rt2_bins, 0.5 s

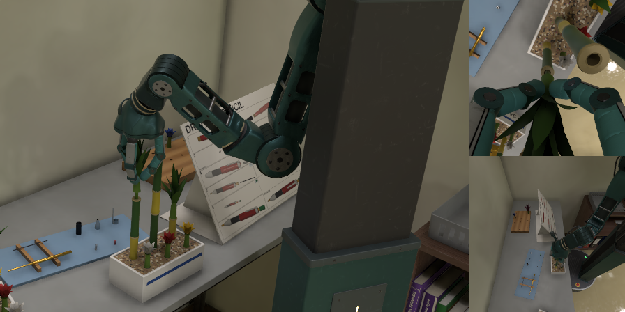R 215 300 265, 0 0 -100, -92 -39 0, 7, tips 0 -11 153, 10 6 152, -11 6 153. Base. Camera -1099 755 988, 80 -41 -43, -41 -91 10

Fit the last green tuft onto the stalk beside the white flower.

0 128 128 125 128 128 128 255 128 128 128 128 128 128 128 128 128 128 128 128
